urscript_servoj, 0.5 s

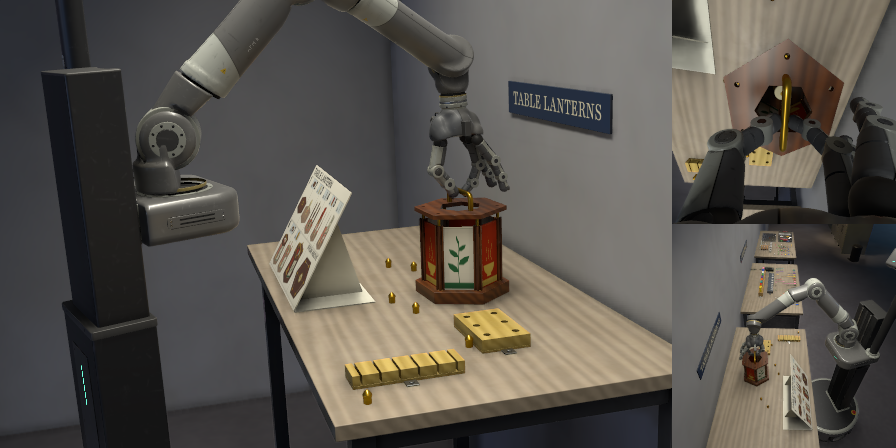R joints 23 37 17 88 -30 64 -7, 666 -119 242, 4 -1 -100, 97 -22 4, 5, tips 0 -14 176, 30 95 177, 0 14 178, -30 94 177. Torso joints 851. Base. Camera -483 -1592 614, 48 85 -23, 86 -50 -6
servoj([0.3983, 0.6455, 0.2926, 1.5400, -0.5252, 1.1126, -0.1174])
rq_move(247)
set_thumb([0.000, -0.014, 0.176])
set_index([0.030, 0.095, 0.177])
set_middle([0.000, 0.014, 0.178])
set_ring([-0.030, 0.094, 0.177])
set_torso([0.851])
set_base([0.000, 0.000, 0.0000])

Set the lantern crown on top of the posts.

servoj([0.4184, 0.6663, 0.3197, 1.5569, -0.5455, 1.0760, -0.0836])
rq_move(255)
set_thumb([0.000, 0.004, 0.167])
set_middle([0.000, -0.015, 0.164])
set_base([0.000, 0.000, -0.0005])
